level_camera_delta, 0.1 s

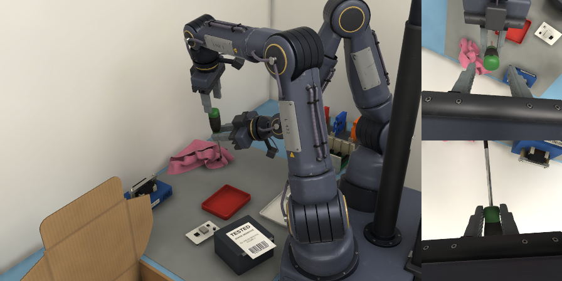R -11 704 1210, -80 35 49, -42 26 -87, 26. L -22 586 1179, 8 96 25, -42 26 -87, 52. Base. Camera 939, -2 52 86, 100 5 0

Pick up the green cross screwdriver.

R500500499500500500474 L500500499500500500500 B503503501
